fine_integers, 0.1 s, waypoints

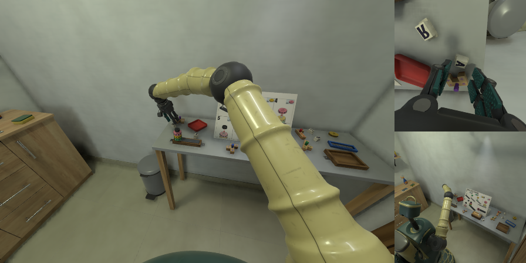R 910 223 858, 32 -22 -92, 54 84 -1, 48. Camera 138 6 1316, 81 5 -58, 6 -100 0
90969,22336,85805,7733,26487,-1705,4821

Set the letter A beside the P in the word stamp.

90902,22167,85623,7745,26479,-1702,4420
